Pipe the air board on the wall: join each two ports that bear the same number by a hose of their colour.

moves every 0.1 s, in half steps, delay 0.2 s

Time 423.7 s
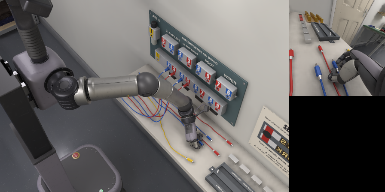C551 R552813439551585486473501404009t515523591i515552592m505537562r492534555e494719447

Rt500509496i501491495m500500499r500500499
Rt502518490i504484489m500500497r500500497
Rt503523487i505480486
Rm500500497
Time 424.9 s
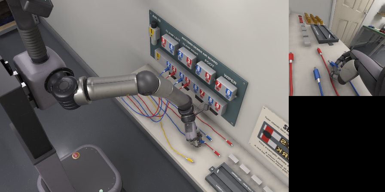C551 R551808437551585486473501404000t514529590i516547591m505537555r492534549e494713444

Rm500501498
hold
hold
Rr500501499
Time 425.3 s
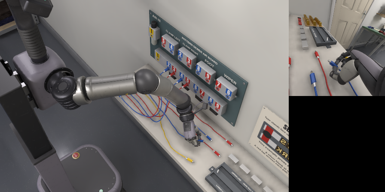C551 R550806437551585486473501404001t515528589i517547591m505537553r492535547e493711443

R496492501
R496480501500496500500
R494462503504488501500
R490440504507478503500
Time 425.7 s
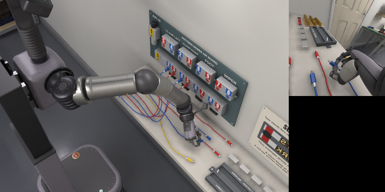C551 R550806437551585486473501404001t515528589i517547591m505538552r492536546e493711443

R485422507511470506500
R480412512513464506500
R475412519516460507500t501509496i501490493
R472416525516458507500
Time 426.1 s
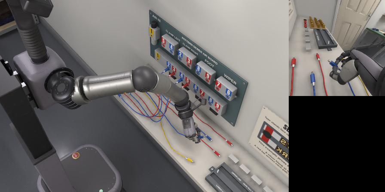C551 R549795438550586497486504401001t515528589i517547591m505538552r492536546e490698435

R469424534514460508500t502510495i502489492e454428445
R467430540513460506500
R464440549513460506500t502511495
R461448558513460506500t502513493i503487491
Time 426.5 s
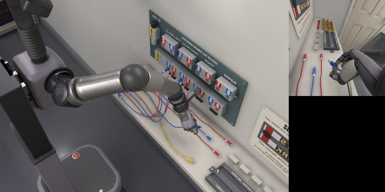C551 R545783442546588514507512401001t515528589i516546591m505538552r492536546e485688427

R463462567514460508500t501509496i502491494
R466474573514460508500
R471488580516460507500
R478502581516460507500
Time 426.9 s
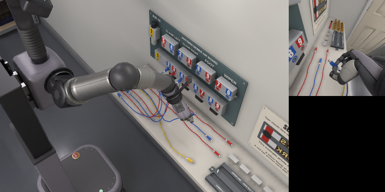C551 R538773453536587533532522408001t515528589i516546591m505538552r492536546e477679420

R488514581513464506500
R499526577511468506500
R508528568509476505500
R511524553507484503500
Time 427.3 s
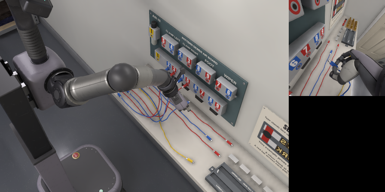C551 R534773465525586545548530418001t515528590i516546591m505538552r492536546e478680420

R508516533t501508497
R503508518
hold
hold
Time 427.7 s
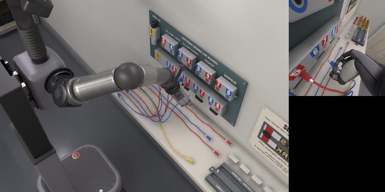C551 R536778475517584551557534425001t515528590i516546591m505538552r492536546e482684425

hold
R507498507500496500500
R519496513500494500500
R528496521498492500500
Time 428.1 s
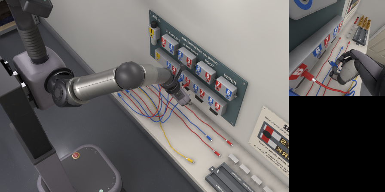C551 R536778476517584552557534425001t515528590i516546591m505538552r492536546e482684426

R533498525498492500500
R528498523491494495500
R519498517484498489500
R510494512476500480500
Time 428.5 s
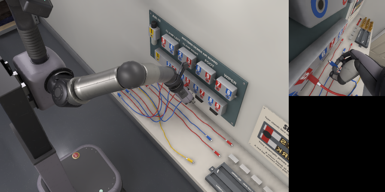C551 R540778479515584552560534427001t515528590i516546591m505538552r492536546e484686428

R504492510471500475500
R504492510467500471500t502511495i502489493
R504494510466500469500t503513493i503487491
R504494510471500473500t503515492i503485489
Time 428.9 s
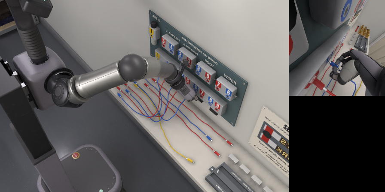C551 R543778480522588542563520425001t515528590i516546591m505538552r492536546e484685437

R504496510480500477500t503518490i504484487
Rt504520488i505482485
R503496508495500493500i505481484
Rt504520487
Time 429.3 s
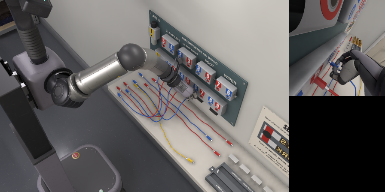C551 R543778480536590526564497423001t514528590i516546591m505538552r492536546e483684447

hold
hold
hold
hold
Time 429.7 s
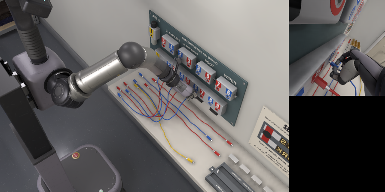C551 R544778480538589524564493423001t514528590i516546591m505538552r492536546e483684449

hold
R506494509508500501500t505525482i506477479
R506492513517500505500t505526480i506477477
R509490515526500512500i507476477
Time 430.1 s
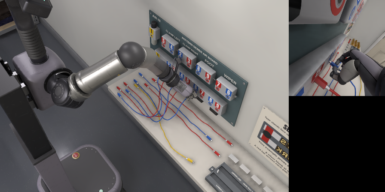C551 R543778480538589524564494423001t514529590i516547591m505538552r492536546e483684449

R509488517533498516500
R511486516538498520500
R509484517538498522500
R509484517536500522500
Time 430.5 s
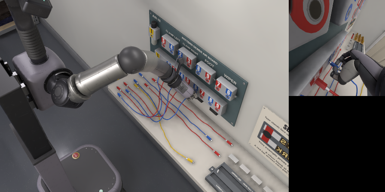C551 R544777481532587536563509423000t513529590i515547591m505538552r492536546e484684444

R507484519529500517500
R508486521515500505500
R506486523498498490500t507525478
R506486525482498481500
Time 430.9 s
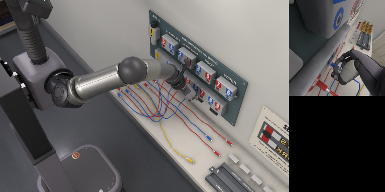C551 R544777482522583552560531426000t512530590i515548592m505538552r492536546e484685433

R505488526473498474500
R505490526470498471500
R505492526470498469500t508522482i507473475
R505492526473498472500
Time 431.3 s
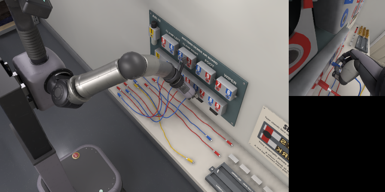C551 R544777482529585543562518423000t511533588i515550593m505538552r492536546e484684438

R504492522475498476500
R502492520
R501492518492496491500
hold
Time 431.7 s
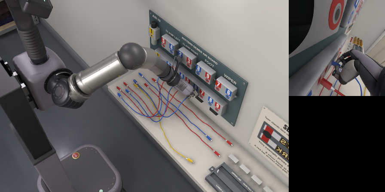C551 R545777483542586529563496422000t511534587i515551593m505538552r492536546e483684449

hold
hold
hold
hold
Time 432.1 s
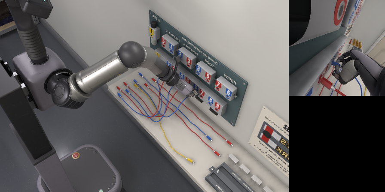C551 R545777483543586528563493422000t512534587i515552593m505538552r492536546e483685451

hold
hold
hold
R502494510
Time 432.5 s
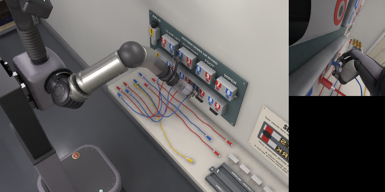C551 R545777483543586528563493422000t512534587i515552593m505538552r492536546e483685451

R501498504t506516489i506475482
R500498502t502506497i502490496
R498498500t500499500i500501500
Rt500498499i500503500
R496498503t500500499i500501500
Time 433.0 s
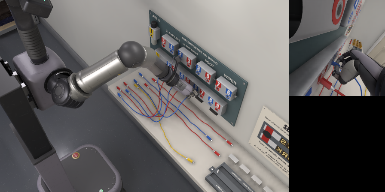C551 R545777483544585528563493423000t512533588i515551593m505538552r492536546e483684450

R496494499t500499500i500501500
R489488494t500492501i499505499m500500502r500499501
R476476482t501489502i499508498m500499505r500499504
R462466468500504500500t501490503i499505499m500500506r500497505
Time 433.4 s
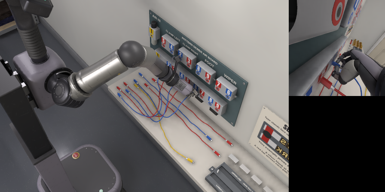C551 R544776483544585529564493423001t512532587i515554593m505538552r492536546e483684450

R456456445500510500500t502494502i500500499m500500505r500498506
R456456424502518500500m500500505r500499505
R471462406502526500500m500499504
R491472394502536500500r500501502
